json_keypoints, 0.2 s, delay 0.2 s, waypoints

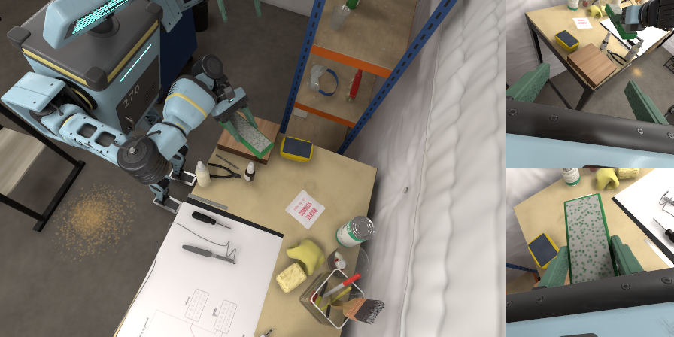R 528 -57 222, 72 -30 -63, -38 -93 1, 60. L 359 303 326, 56 -67 -49, -75 -66 4, 110. Camera 682 -500 936, -11 42 -90, 93 37 6
{"right": {"points": [441.7, -21.0, 297.6, 542.8, -20.2, 221.6, 512.6, -94.1, 222.5]}, "left": {"points": [292.3, 383.0, 385.6, 310.5, 260.2, 328.9, 408.1, 345.9, 323.7]}}

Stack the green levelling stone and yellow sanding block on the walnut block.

{"right": {"points": [424.2, 60.7, 244.0, 523.3, 53.8, 168.1, 494.5, -10.5, 169.0]}, "left": {"points": [292.4, 382.3, 385.6, 310.7, 259.5, 329.0, 408.3, 345.2, 323.9]}}
